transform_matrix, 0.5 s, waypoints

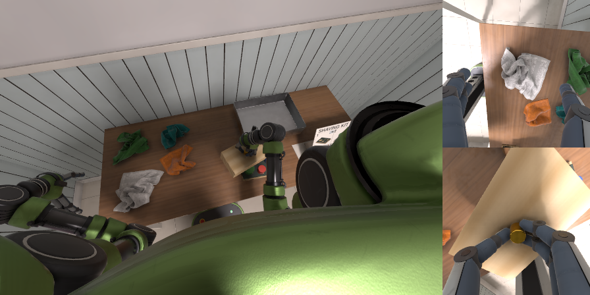R 365 -237 192, 0 1 -100, -56 -83 -1, 10, tips 0 -15 144, 12 13 146, -12 11 146. L 369 488 289, 0 0 -100, 100 -8 0, 126, tips 0 75 145, 12 -74 147, -12 -74 147. Base. Camera 91 -18 935, 41 -13 -90, -31 -95 0
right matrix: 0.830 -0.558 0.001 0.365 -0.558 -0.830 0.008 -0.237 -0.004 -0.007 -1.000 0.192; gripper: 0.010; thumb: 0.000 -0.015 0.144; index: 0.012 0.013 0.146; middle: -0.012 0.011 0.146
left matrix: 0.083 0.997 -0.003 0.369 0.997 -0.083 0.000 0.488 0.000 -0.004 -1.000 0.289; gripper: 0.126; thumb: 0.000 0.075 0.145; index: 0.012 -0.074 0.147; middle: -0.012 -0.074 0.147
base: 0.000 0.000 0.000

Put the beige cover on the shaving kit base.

right matrix: 0.636 -0.772 0.001 0.343 -0.772 -0.636 0.005 -0.305 -0.003 -0.004 -1.000 0.188; gripper: 0.000; thumb: 0.000 0.011 0.130; index: 0.012 -0.013 0.134; middle: -0.012 -0.010 0.135
left matrix: 0.083 0.997 -0.003 0.369 0.997 -0.083 0.000 0.489 0.000 -0.003 -1.000 0.289
